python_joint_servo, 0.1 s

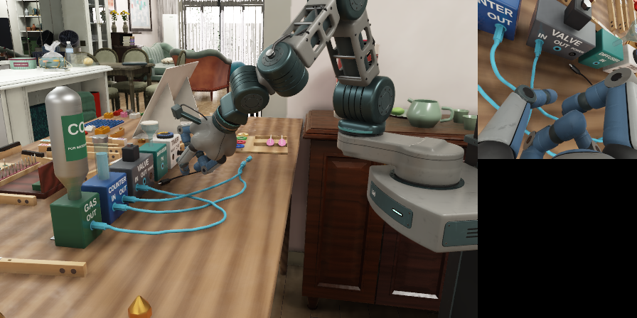R joints 49 -85 25 114 47 27 149, 589 -101 79, 43 -50 -75, -77 -64 -1, 19, tips 0 -14 158, 21 0 125, 0 24 158, 23 0 99. Torso joints 519. Base. Camera 616 820 380, -14 -95 -29, -99 15 0
arm.servo_j([0.856, -1.483, 0.440, 1.997, 0.826, 0.464, 2.595])
arm.gripper.move(0.019)
arm.move_thumb(0.000, -0.014, 0.158)
arm.move_index(0.021, 0.000, 0.125)
arm.move_middle(0.000, 0.024, 0.158)
arm.move_ring(0.023, 0.000, 0.099)
torso.move(0.519)
base.move(0.000, 0.000, 0.000)

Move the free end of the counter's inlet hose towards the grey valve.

arm.servo_j([0.863, -1.469, 0.447, 1.995, 0.877, 0.556, 2.686])
arm.move_middle(0.000, 0.025, 0.158)
arm.move_ring(0.024, 0.000, 0.098)
